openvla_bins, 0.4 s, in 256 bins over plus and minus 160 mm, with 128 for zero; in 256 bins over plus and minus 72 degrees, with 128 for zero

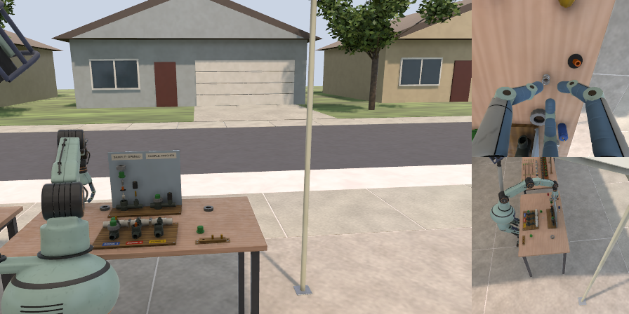R -777 221 1868, 1 97 23, 36 -22 91, 27, tips 0 -22 147, 19 11 146, -19 11 147. Base. Camera 685, -1 -97 -23

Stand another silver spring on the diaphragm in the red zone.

125 134 125 128 128 128 49 128 128 128 128 128 128 128 128 128 128 128 128
